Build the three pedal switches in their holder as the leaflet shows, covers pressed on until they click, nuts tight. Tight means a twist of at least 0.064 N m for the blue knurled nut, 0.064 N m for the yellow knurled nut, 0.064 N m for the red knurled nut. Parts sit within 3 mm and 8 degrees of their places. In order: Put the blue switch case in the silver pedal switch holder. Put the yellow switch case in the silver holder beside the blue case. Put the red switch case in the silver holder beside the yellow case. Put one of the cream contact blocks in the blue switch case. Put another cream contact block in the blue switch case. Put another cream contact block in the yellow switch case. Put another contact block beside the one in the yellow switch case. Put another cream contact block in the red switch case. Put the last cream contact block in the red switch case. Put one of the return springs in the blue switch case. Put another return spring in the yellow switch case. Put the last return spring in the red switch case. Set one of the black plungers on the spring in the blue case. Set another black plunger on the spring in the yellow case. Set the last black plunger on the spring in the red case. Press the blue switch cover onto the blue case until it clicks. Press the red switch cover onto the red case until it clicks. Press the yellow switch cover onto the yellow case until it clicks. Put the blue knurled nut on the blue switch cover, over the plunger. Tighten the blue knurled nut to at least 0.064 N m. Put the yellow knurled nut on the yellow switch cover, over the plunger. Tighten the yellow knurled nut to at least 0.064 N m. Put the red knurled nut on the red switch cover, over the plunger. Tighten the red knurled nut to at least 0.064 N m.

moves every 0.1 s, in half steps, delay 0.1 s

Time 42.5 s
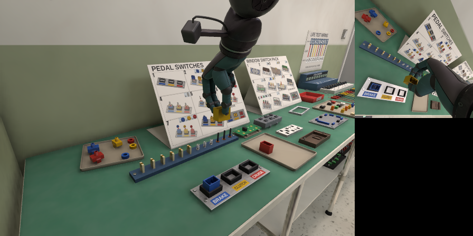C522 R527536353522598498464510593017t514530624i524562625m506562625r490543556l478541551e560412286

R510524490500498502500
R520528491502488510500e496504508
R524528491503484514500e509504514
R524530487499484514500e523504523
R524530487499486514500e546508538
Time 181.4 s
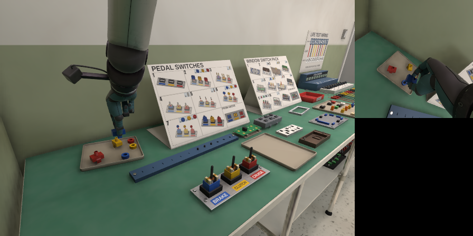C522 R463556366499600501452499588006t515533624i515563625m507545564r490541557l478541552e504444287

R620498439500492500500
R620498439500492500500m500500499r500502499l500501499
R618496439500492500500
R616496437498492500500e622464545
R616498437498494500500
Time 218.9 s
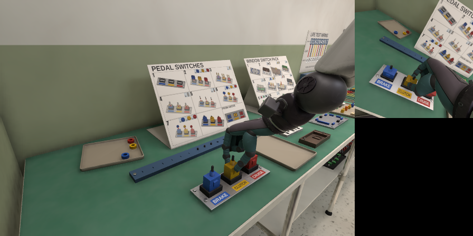C522 R537570347481598490444497583007t517531624i515561625m507545562r490543556l478542551e606444323

Rt501500500i500499500
Rt500498500i500502500
Rt500496500i500504500
Rt500493500i500509500m500500502r500499502l500499501
Rt499493500i500509500m500499507r500499504l500500503
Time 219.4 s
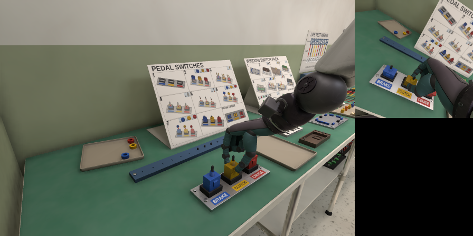C522 R537570347481598490444497583012t517527624i515564626m507545562r490543556l478542551e606444323

Rt499496500i500506500m499500507l500499504
Ri500501500m499500506r500499507
R500488498t499501500m499500506r500499505l501498505
R500468498m500500502r500499505l501498503
R498450498m500500502l501499503
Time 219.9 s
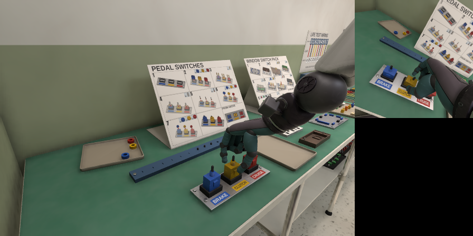C522 R536570347481598491444497583020t516522624i515571626m506544572r490541564l478540557e606444323

R496442500500498498500m500500502
R482444505502494498500m500500502l500500502
R459456514502486496500l500500501
R427470523502476496500m500500501
R399482532504466494500
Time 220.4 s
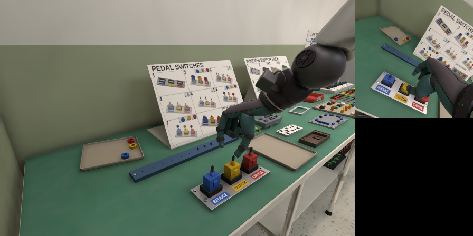C522 R532559349483598491440497580020t515523624i515571626m506544574r490540566l478539560e603434316

R383490539506462494500
R376496541508458492500
R376498541508458494500
R373498539508458494500
R375498539508458494500
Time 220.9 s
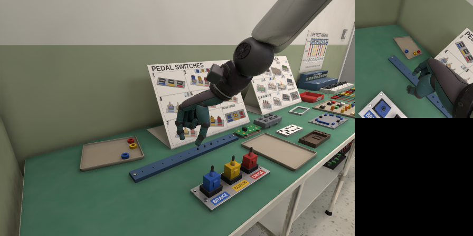C522 R508557357491599491419498559019t515523624i515571626m506544574r490540566l478539559e587437324

R375498539508458494500
R375498539510458496500
R375498539510458496500
R377502539510460498500
R383510539510460498500
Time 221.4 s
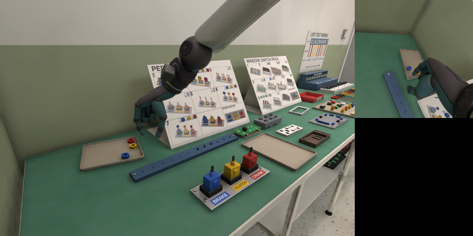C522 R481557366498600495405500530019t515523624i515571626m506544574r490540566l478539559e572448335

R399528532508466498500
R421548525508472500500
R449558516506482500500
R472558507
R490544502
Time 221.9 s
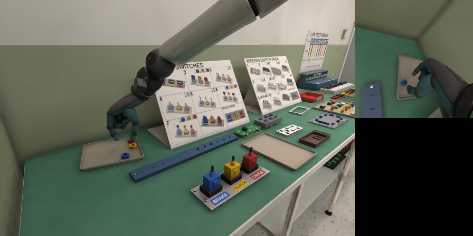C522 R462566373500600500400501509019t515523624i515571626m506544574r490540566l478539559e559466342

hold
hold
hold
hold
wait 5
R500506498500494500500t500501500i500499500
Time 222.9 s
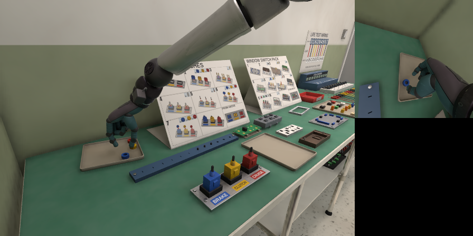C522 R461570373500600500400500509019t515523624i515571626m506544574r490540566l478539559e557471344

R502516498500488500500
R502528498500486500500
R502536498500486500500
R502538496
R502536498
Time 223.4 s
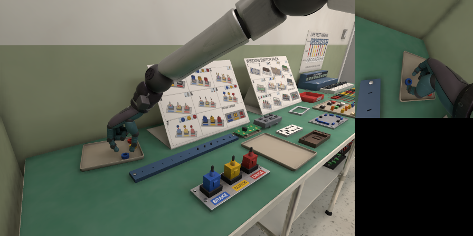C522 R461575373500600500400500500018t516524624i515570626m506544574r490540566l478539559e558476345

R502522498
hold
hold
hold
Rt500504500i500494500
hold
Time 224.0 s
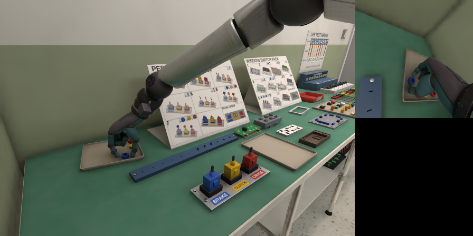C522 R461579373500600500400500499018t516524624i515570626m506544574r490540566l478539559e557481346

hold
Rt499504500i500493499
Ri500493499
Rt499504500i500494500
R500500498t500503499i500497499
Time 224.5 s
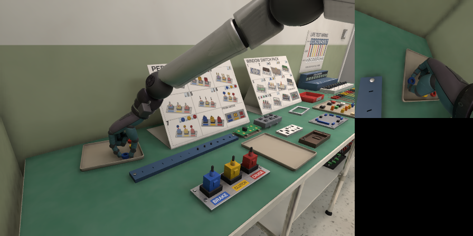C522 R461579373500600500400500499010t515528625i515563626m506544574r490540566l478539559e557481346

Rt501507498i501493498m500500498r500500498l501500498
Rt502512497i502489496m500500497r500500497
Rt502511497l501500497
R502488498t502512497i502488497m500500497r500500497
R502466498t501512497m500500497r500500497l501500497
R508434496500502500500m500500497
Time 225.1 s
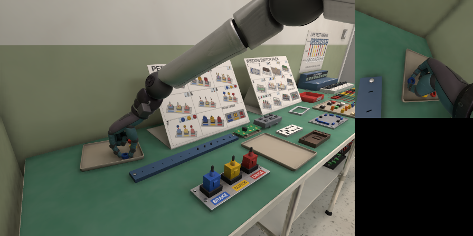C522 R461579373500600500400500499009t516529624i516562625m506544571r490540563l479539557e557480346

R516404489500506502500m500500497r500500497l500500498
R533398479500514500500m500500497l500500498
R555408466500522500500
R580436451500532500500m500500497r500501498l500501498
R600464438500540500500
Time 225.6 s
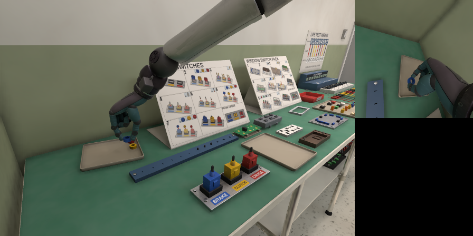C522 R466562370500600500400500506009t515529624i516561626m506544567r490540559l479539553e563463342

R611486430498544500500
R617496427498546500500m500501498r500501498l500501499
R619498427498548500500
R619498427500548498500
R619498427500548498500m500500499r499502499l500501499
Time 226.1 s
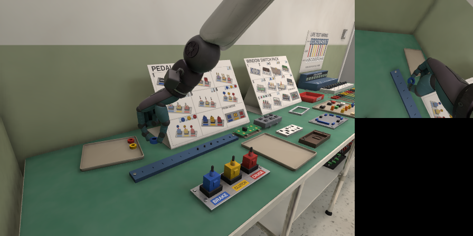C522 R489557356499600500407499538009t515529624i516561626m506545564r490541557l478541551e568438327

R617500427500548498500
R613500432500546498500
R606502436500542498500
R586506449500534498500
R561516464500524500500
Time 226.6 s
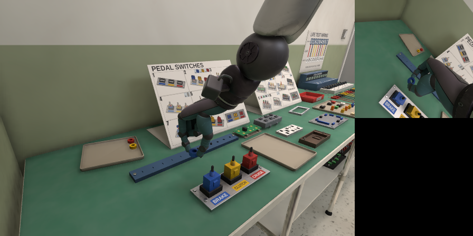C522 R513557341500600500426500567009t515529624i516562626m506545563r490543556l478542551e564423312

R533518479500514500500
R516514489
hold
R502500498500500498500
hold
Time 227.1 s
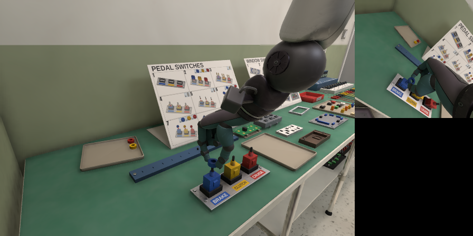C522 R521560336500600500434500575009t515529624i516562626m506545563r490543556l478542551e563423311

hold
hold
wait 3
R500500500
R500502502
R500504502500500502500
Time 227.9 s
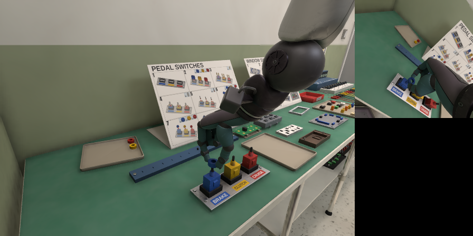C522 R521560336500600500434500575009t515529624i516562626m506545563r490543556l478542551e562423311

R500508500
R502510498
R502512498
R502512498
R500512500
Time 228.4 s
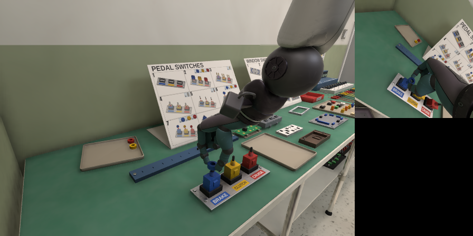C522 R521562336500600500434500575009t515529624i516562626m506545563r490543556l478542551e562425313

R500514500e501514516
R500514500e503514516
R502512498e501514516
R502512498
R502510498
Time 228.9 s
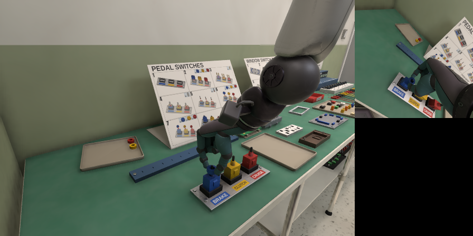C522 R521565337500600500434500575009t515529624i516562626m506545563r490543556l478542551e562428317

hold
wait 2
Rt501504499i501496499m500500501r500500501l500500501
Rt500496500i500504500m500500502r500499502
Rt498495500i501505500m500500503l500499502
Rt493498500i506503500m500500503r500499502l501499502
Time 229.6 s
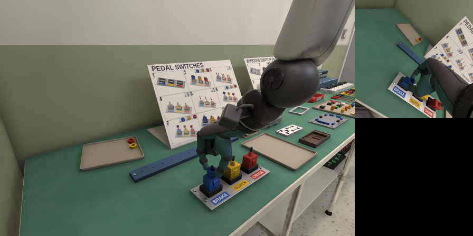C522 R521566337500600500434500575012t515527624i516563626m506545564r490542557l478542551e562429318

Rt488502500i511499500r500500502l501499502
Rt486506500i513494500m500500502r500500502
Rt491508500i509493500r500500502l500500501
Rt498508500i502492499m500500502l500500501
Rt505510499i496490498
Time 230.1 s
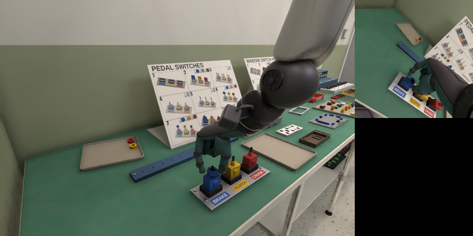C522 R521566337500600500434500575006t500531624i530560626m506545567r490542560l478541554e562429318

Rt509510499i494489497r500500501
Rt509506499i495493498l501500501
hold
Rt509505499i495494497
Rt510506498i495494497m500500501
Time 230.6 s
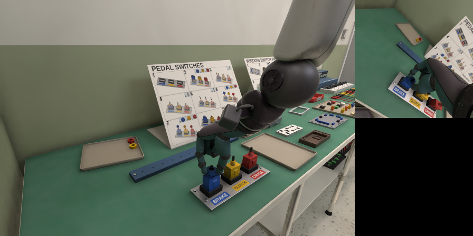C522 R521566337500600500434500575002t504533624i527557626m506545569r490542561l479541555e562429318

Rt511507498i494494497
Rt511508498i494493497
Rt510509497i494492497
Rt509510497i495491497
Rr500500501
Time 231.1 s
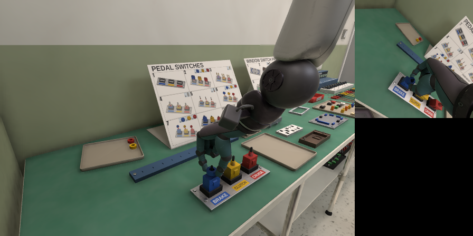C522 R521566337500600500434500575009t513529625i518561626m506545569r490542561l479541555e562429318

Rt503500500i498501500
Rt501496500i499504500
Ri500504500
Rt496497500i504503500
Rt489501500i509500500
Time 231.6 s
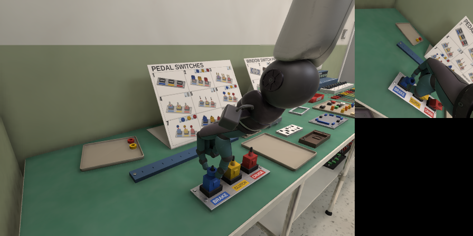C522 R521566337500600500434500575014t517526625i515565626m506545570r490542562l479541555e562429318

Rt485505500i514496500
Rt486507500i512493500
Rt494508499i506492499
Rt502510499i498491498
Rt508511498i494489497
